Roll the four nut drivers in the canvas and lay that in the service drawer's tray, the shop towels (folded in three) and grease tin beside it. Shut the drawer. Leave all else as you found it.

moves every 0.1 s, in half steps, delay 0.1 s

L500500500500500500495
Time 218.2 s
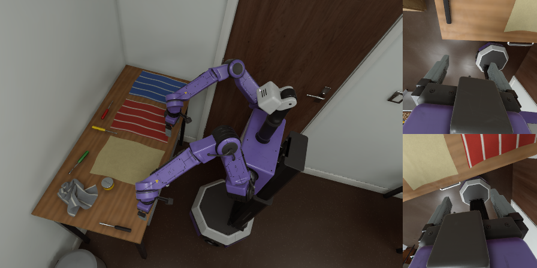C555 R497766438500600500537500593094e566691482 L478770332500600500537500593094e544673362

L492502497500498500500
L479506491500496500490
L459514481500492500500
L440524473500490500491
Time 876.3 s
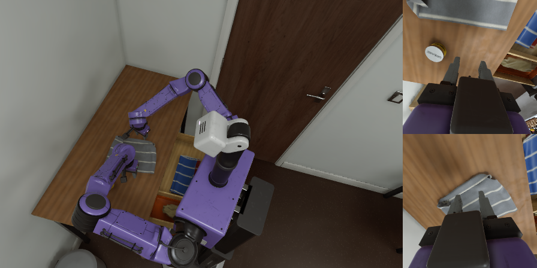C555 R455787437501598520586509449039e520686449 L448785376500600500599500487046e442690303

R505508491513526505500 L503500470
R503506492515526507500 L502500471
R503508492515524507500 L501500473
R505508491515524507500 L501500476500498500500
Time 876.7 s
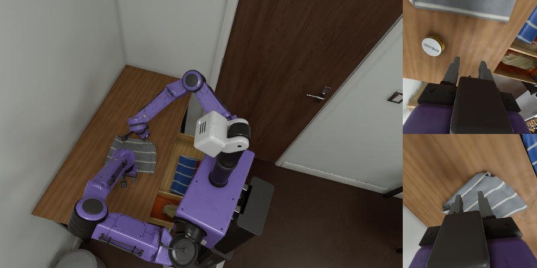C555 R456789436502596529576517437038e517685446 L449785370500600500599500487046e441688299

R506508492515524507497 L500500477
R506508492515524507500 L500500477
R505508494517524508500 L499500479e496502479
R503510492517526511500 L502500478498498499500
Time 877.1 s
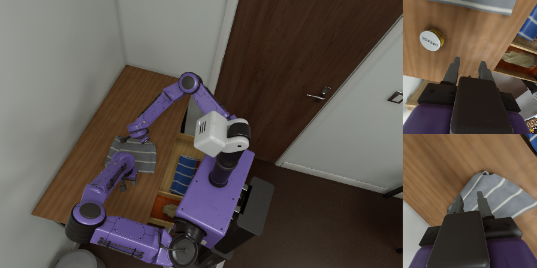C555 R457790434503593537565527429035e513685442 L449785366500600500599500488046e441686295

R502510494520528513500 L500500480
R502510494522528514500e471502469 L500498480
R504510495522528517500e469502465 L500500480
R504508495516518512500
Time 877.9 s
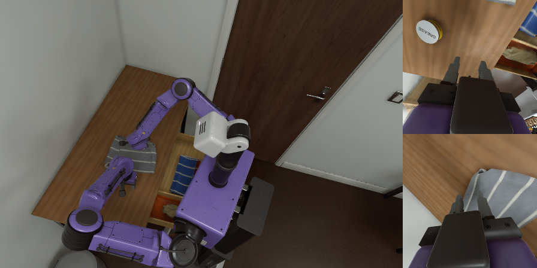C555 R458793433503585553542547422035e506686435 L449785361501600500599499489046e440686290

R500500500502502501497 L501500498
R501504498509510507497 L499500492502498501500
R501510498520520513500 L498500486
R502514497525526520500 L498500483
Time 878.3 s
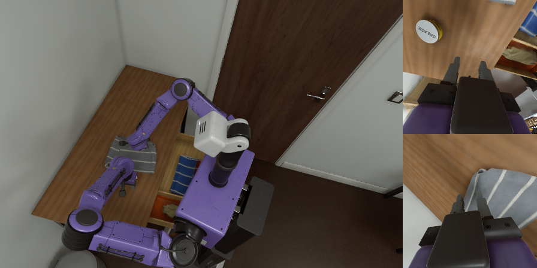C555 R458793433502583555538550422032e505686434 L449785360500600500599500489046e440686290

R502514494527528521500 L499500482500498500500
R505514494525528520500 L501500483
R505514494525526520500 L500500484
R504514495524524518500 L500500487
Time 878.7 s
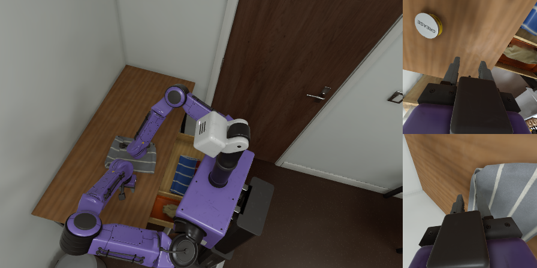C555 R458796432504574567517566427032e500690427 L449785357500600500600500491046e440685287

R504514495520520516500 L501500488500498500500
R504514495517518514500 L500500490
R504514498516514512500 L500500490
R504514498513512510500
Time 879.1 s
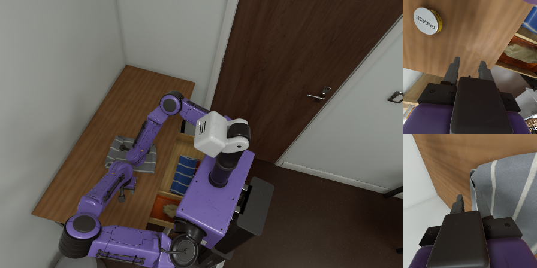C555 R459799431506565576501576435032e495694421 L449785355500600500600500492046e440684285

R501512498508508506500 L501498496
R501512498
R502512501
R500514503
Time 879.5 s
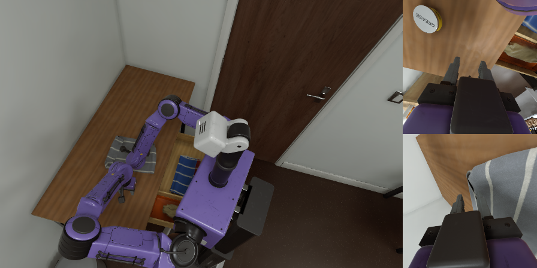C555 R459801431507562578495579439032e493698418 L449785354500600500600500492046e440684284

R500514503
R501512506
R502510507
R502510507
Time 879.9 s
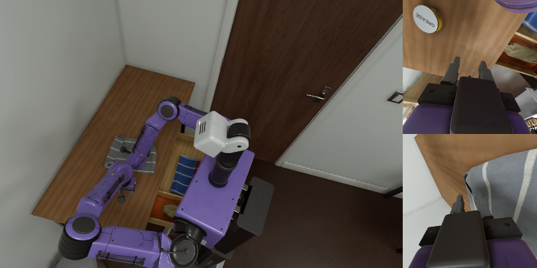C555 R459803432507562578495579439032e493700418 L449785354500600500600500492046e440684284

R502510507
R501510508
R501508508
R501506506
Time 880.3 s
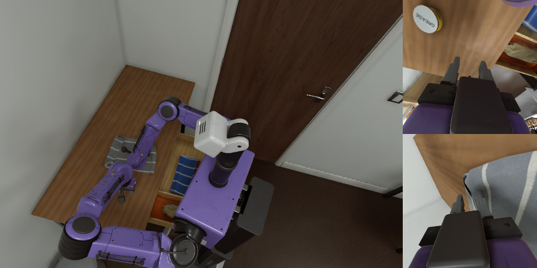C555 R460805433507562578495579439032e493702418 L449785354500600500600500492046e440684284

R501506506
hold
R499504504
R500502503
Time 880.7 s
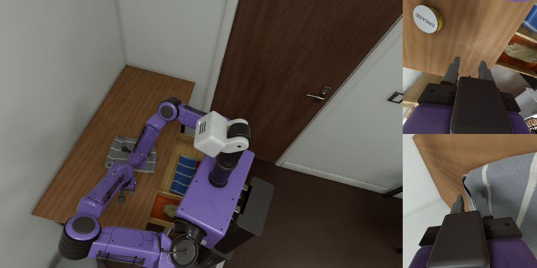C555 R460806434507562578495579438032e493702419 L449785354500600500600500492046e440684285

hold
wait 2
R502500501
R503500502502500501500
R508502503
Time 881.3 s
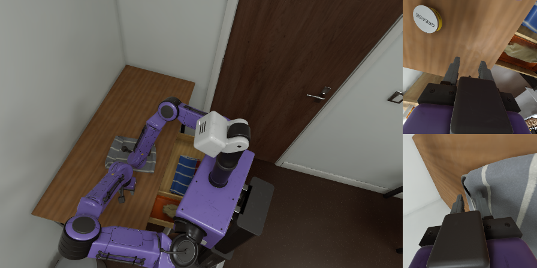C555 R460807435507562578495579439032e493703419 L449785354500600500600500492046e440684285

R511502506500500503500
R511502509
R509500512
R505500514
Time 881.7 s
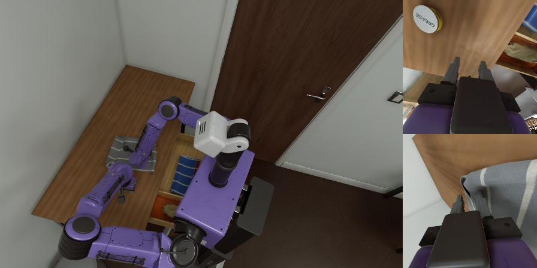C555 R462807436506561579494579439032e494702420 L449785354500600500600500492046e440684285

R503500515
R502500517
R502500517
R502500517
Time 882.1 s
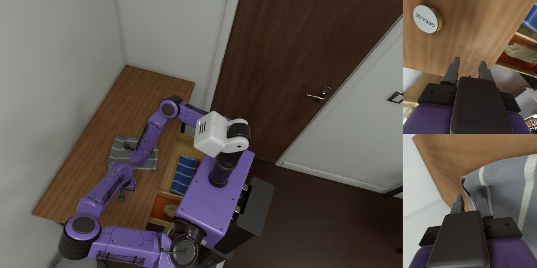C555 R462807439506562579494579439032e494702422 L449785354500600500600500492046e440684284

R502500517
R500500516
R500500516
R500500516
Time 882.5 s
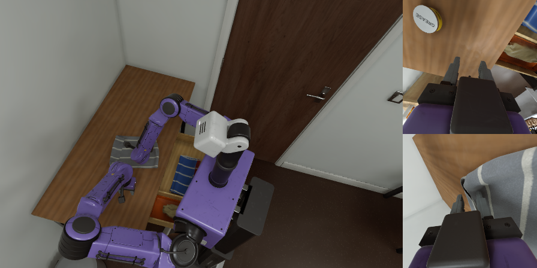C555 R462807441506562579494579439032e495702423 L449785354500600500600500492046e440684284

R502498514
R501498511
R501498508
R501500506
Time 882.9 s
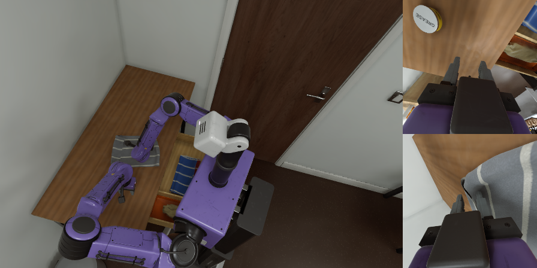C555 R463807444506562579494579439032e496701425 L449785354500600500600500492046e440684284

hold
hold
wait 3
R500502500
R501504498
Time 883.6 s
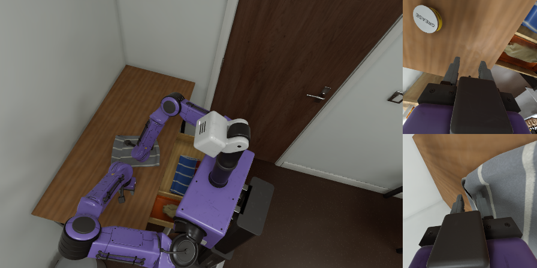C555 R463807444506562579494579439032e496701425 L449785354500600500600500492046e440684285

hold
R503504500500502497500
R508504499500504497500
R514502495
